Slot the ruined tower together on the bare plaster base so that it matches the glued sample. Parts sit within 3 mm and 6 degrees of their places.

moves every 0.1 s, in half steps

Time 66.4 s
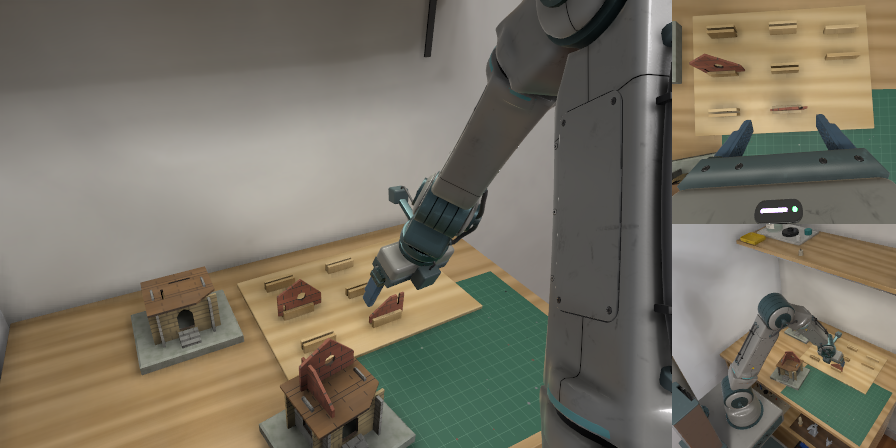C530 R525624405481591537588499548091e546502331

R504524511501504503500
hold
hold
hold
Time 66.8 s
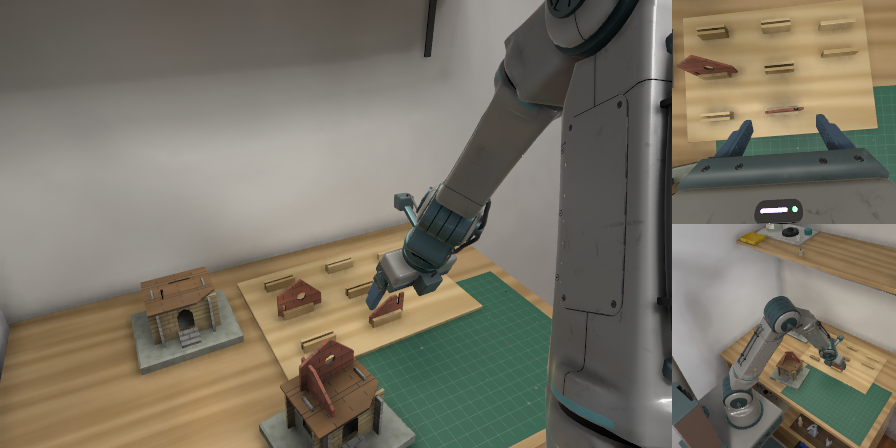C530 R526627406480590538589500547091e549504334

hold
hold
R493524510
R486548520
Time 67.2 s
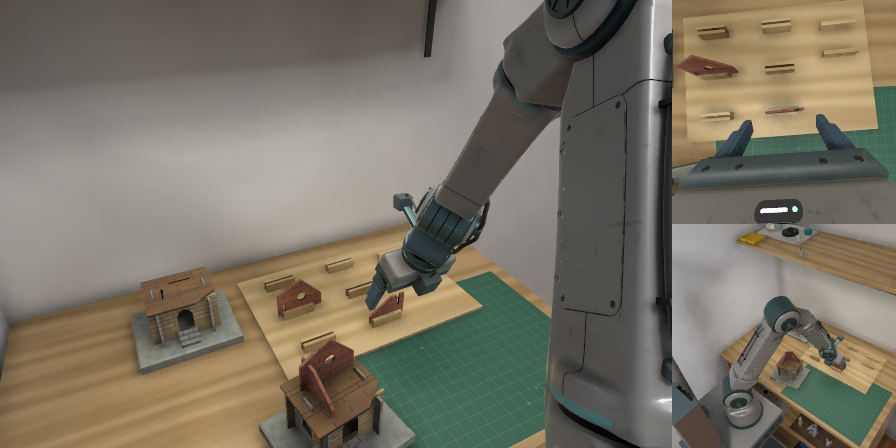C530 R525629407480590538588500547091e549505335

R485560524
R488552521
R493538514
R496524509
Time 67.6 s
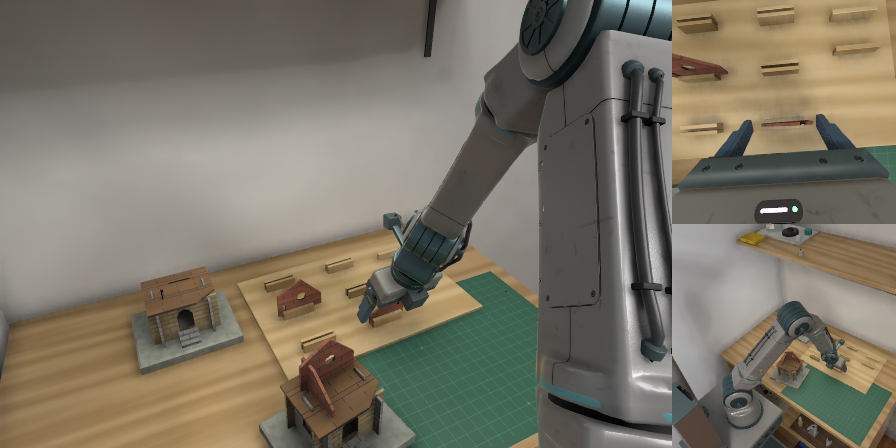C530 R522640411480591538588500547091e550512345

R497510505
hold
R500500500
hold
R501500498500500500465
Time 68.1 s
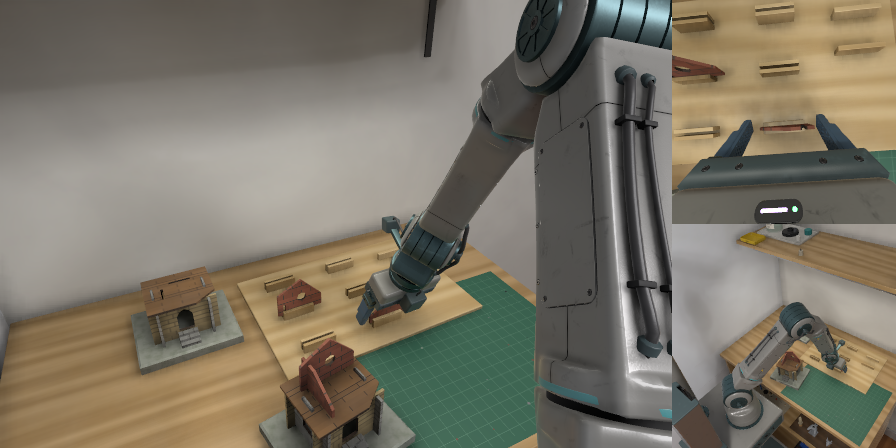C530 R522641412480590538588500547091e550514346

R500500500
hold
hold
hold
hold
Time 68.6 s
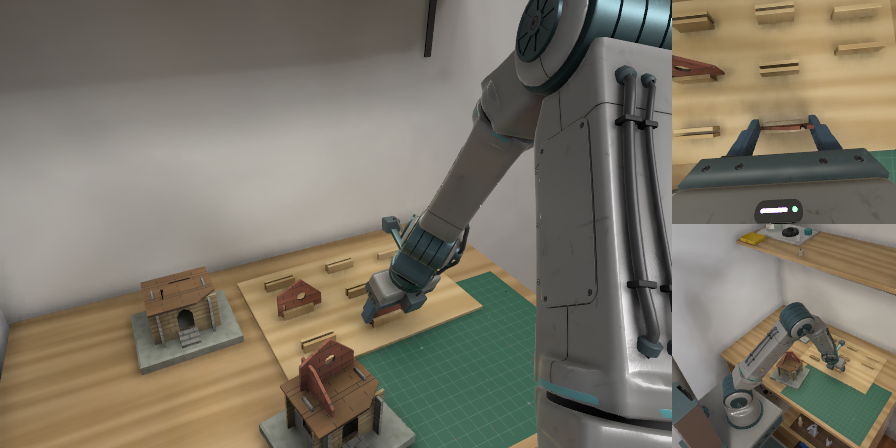C530 R522641412480590538588500547069e550514346

R500476500
R496452498500498500500
R477434498500490500500
R452434495500478500500
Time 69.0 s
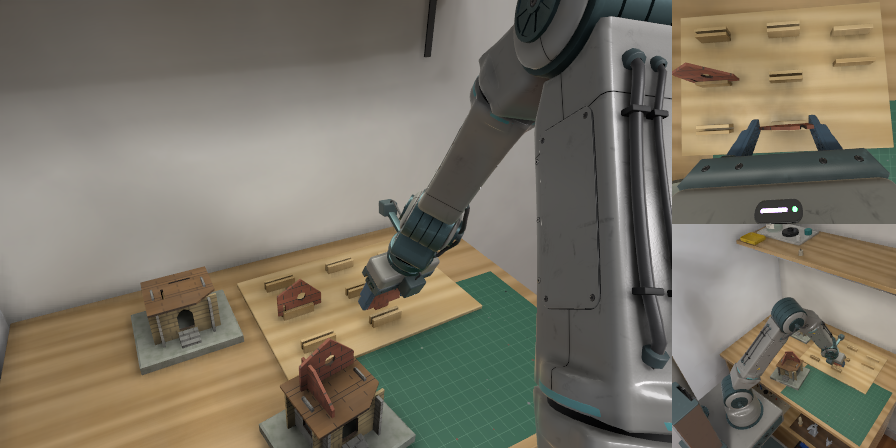C530 R519631412478590537586500551069e547509341

R434448496500470500500
R422464492500464500500
R415474493499462502500e473498496
R415474493499462502500e474500499
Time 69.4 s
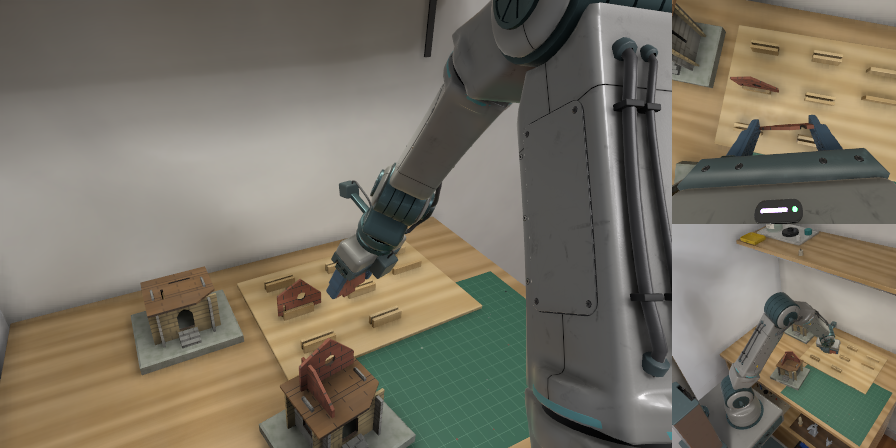C530 R503624410470590530570500571069e541506337

R415474493500462500500e478502501
R417474492500462500500e482504505
R416476492500462500500
R416474492500462500500
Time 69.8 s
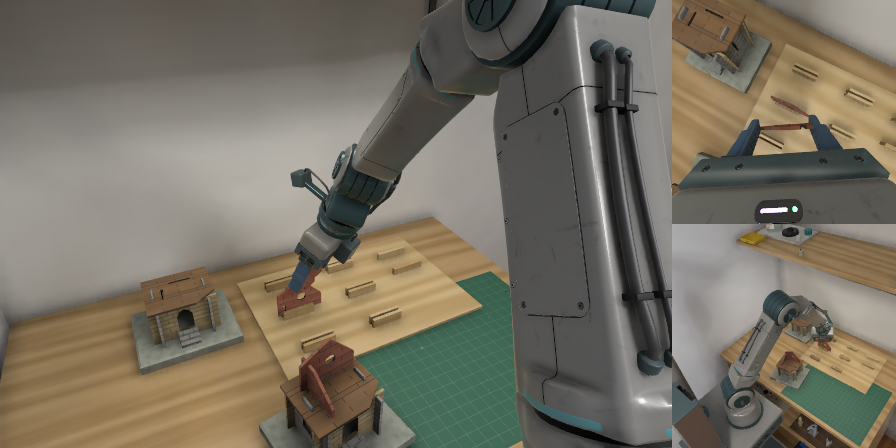C530 R486618409463591521549500587069e536506337

R417474490499462502500
R418474491499462502500
R420476491500462500500
R417476492500462500500
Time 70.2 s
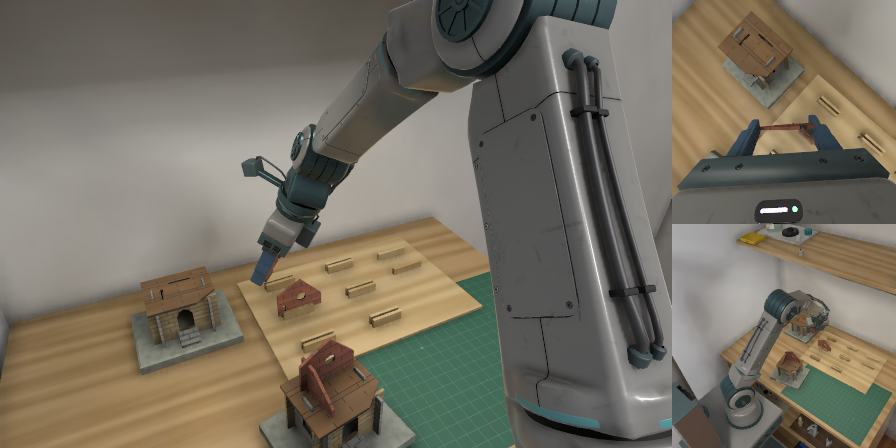C530 R469613407459591510523500597069e532509340

R418476491500462500500
R418474491501462503500
R418474491501462503500
R418474491500462500500
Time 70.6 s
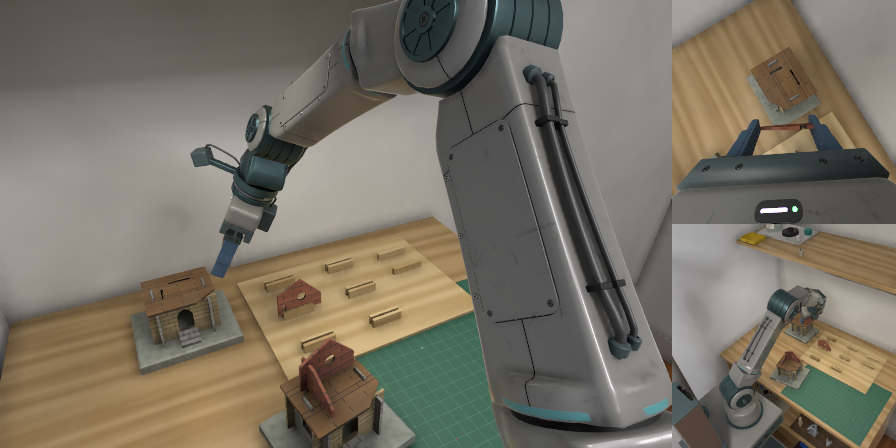C530 R452608405457590498496500600069e526513344

R420476491500462500500
R418476491500462500500
R420484491499462502500
R422498492500464500500
